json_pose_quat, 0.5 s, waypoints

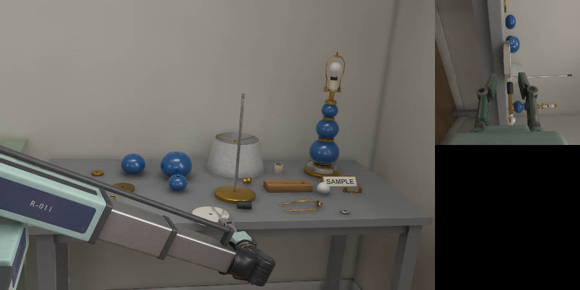R 401 -639 728, 98 20 0, 0 0 100, 41. Base. Camera -982 -290 1412, 93 -21 -29, -20 -98 7
{"arm": {"position": [0.401, -0.639, 0.728], "rotation": [0.448, 0.448, 0.546, 0.548], "gripper": 0.041}, "base": [0.000, 0.000, 0.000]}

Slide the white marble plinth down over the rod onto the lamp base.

{"arm": {"position": [0.450, -0.630, 0.728]}}
